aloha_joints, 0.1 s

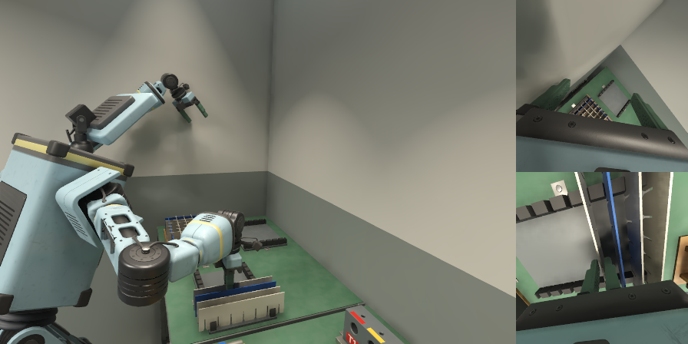R joints 136 113 -115 126 -99 92 47, 266 -518 55, 0 0 -100, -53 -85 0, 11. L joints 147 -3 -65 24 74 -92 35, 665 66 540, 61 -18 -77, 2 -97 25, 110. Torso joints 433. Base. Camera -339 -1067 580, 79 59 -20, 60 -80 3
[2.574, -0.051, -1.127, 0.422, 1.297, -1.598, 0.617, 1.00, 2.369, 1.977, -1.999, 2.206, -1.732, 1.601, 0.821, 0.10, 0.433, 0.000, 0.000, 0.000]

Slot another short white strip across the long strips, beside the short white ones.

[2.574, -0.051, -1.127, 0.422, 1.297, -1.598, 0.617, 1.00, 2.369, 1.977, -1.999, 2.205, -1.732, 1.601, 0.821, 0.00, 0.433, 0.000, 0.000, 0.000]
